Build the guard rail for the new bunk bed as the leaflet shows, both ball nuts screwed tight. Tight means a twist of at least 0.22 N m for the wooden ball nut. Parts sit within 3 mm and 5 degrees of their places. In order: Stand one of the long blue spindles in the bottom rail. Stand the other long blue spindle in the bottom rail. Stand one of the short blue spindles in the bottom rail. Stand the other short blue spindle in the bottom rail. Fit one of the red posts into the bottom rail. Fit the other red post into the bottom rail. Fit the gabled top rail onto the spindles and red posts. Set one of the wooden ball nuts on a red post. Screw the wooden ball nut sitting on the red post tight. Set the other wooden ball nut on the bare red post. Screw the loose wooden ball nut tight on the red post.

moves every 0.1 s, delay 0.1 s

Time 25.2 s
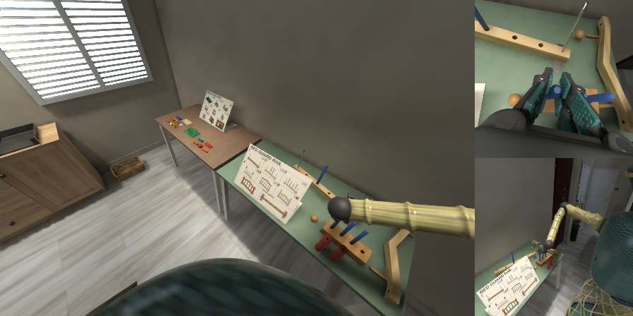C543 R620672338556577530547500412014e668562259

R500461501e502483487
R501464505e502481489
R503474512500498500500e500486494
R508485525500494500500e499491498
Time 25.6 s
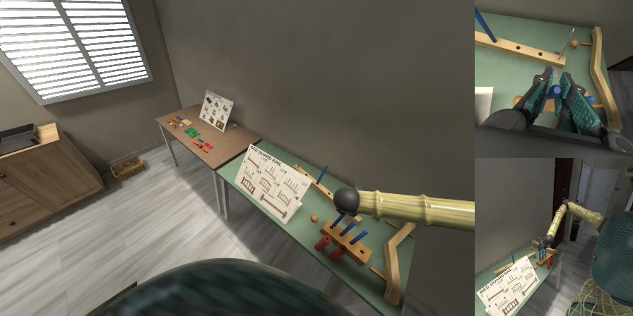C543 R621658339556577530548500412014e669555255

R513493535500490500500e498494501
R516496544500487500500e498496503
R516497548501486500500e498497504
R517498551501485500500e497497507
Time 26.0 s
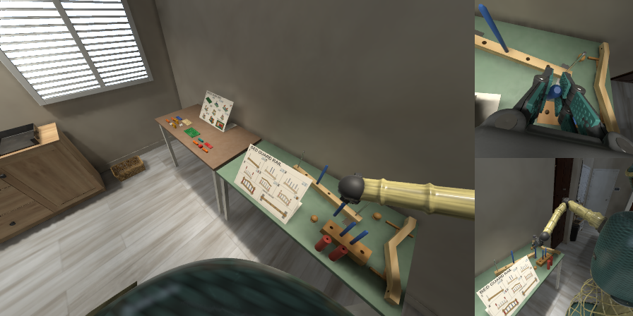C543 R626654353552578536558499419014e668552255

R518498551501485500500e496499509
R517498550501485500500e495498511
R516498548501485500500e495498511
R515499542501487500500e496501510
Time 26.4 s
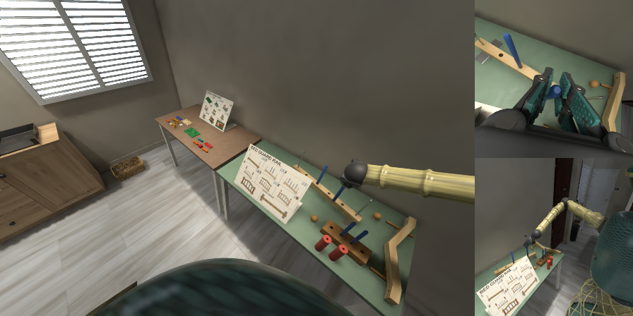C543 R634653375543578547574499433014e666550260

R512503534501489500500e496502510
R508508524501492500500e497505509
R504512514e498508508
R501516506
